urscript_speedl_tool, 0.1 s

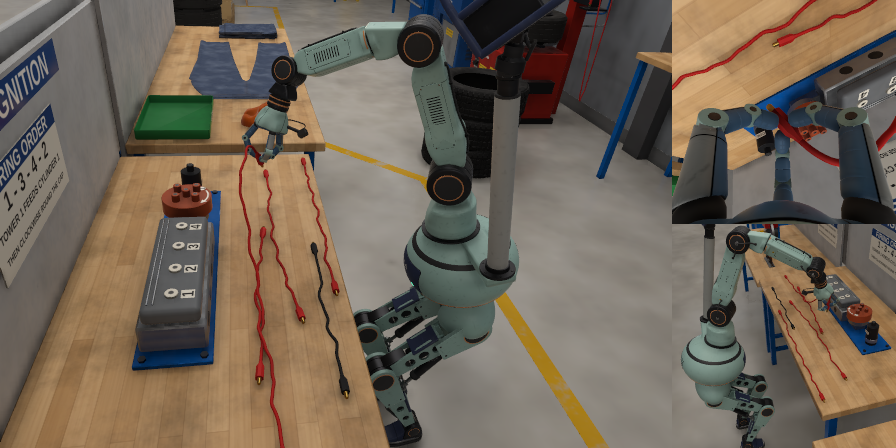R -172 629 1289, -30 93 -22, -65 -37 -67, 15, tips 0 -15 130, 14 6 132, -15 6 132. Base. Camera 834, 3 54 84, 100 -6 0

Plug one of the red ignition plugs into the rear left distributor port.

speedl(in_tool([-0.081, 0.200, 0.097, -0.48, -0.14, 0.31]), a=5)
rq_move(254)
set_thumb([0.000, 0.000, 0.000])
set_index([-0.005, 0.010, -0.004])
set_middle([0.012, 0.008, -0.006])
set_base([0.000, 0.000, 0.00])
